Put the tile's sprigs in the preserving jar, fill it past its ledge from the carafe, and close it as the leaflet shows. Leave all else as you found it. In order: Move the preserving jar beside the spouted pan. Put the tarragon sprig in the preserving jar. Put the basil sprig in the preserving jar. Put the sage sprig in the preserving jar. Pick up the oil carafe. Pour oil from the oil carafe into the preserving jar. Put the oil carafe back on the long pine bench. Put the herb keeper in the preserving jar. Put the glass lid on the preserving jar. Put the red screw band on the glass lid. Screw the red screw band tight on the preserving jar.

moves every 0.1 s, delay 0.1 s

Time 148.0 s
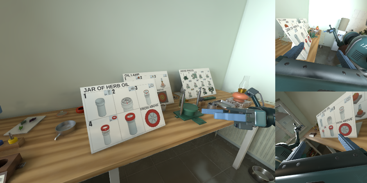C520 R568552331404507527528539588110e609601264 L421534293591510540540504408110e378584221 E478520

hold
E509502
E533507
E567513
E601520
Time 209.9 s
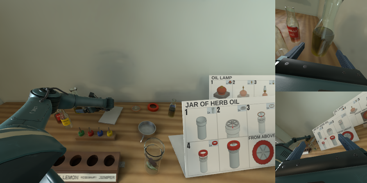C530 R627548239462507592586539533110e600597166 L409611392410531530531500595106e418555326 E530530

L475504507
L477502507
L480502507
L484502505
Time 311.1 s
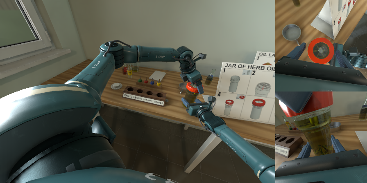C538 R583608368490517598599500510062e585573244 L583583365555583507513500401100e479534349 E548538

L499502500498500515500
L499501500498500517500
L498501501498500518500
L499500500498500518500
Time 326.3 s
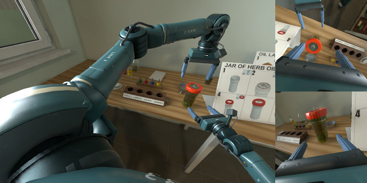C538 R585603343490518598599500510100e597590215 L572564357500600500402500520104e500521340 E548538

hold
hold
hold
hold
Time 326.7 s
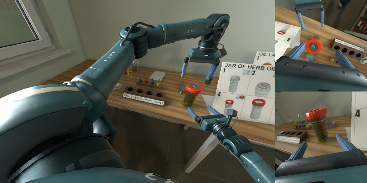C538 R586603343490518598599500510100e597590215 L572564357500600500402500520104e500521340 E548538

hold
hold
hold
hold
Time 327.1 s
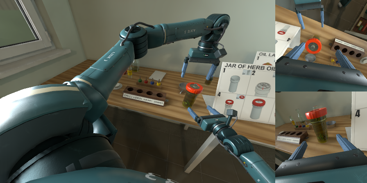C538 R586603343490518598599500510100e597590215 L572564357500600500402500520104e500521340 E548538

hold
hold
hold
hold
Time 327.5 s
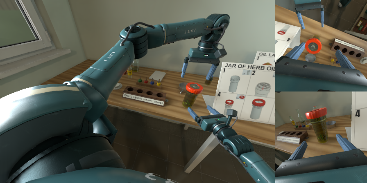C538 R586603343490518598599500510100e597590215 L572564357500600500402500520104e500521340 E548538

hold
hold
hold
hold
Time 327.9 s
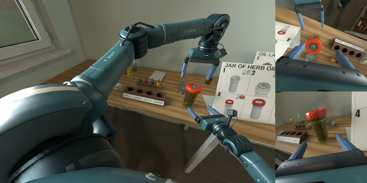C538 R586603343490518598599500510100e597590215 L572564357500600500402500520104e500521340 E548538

done
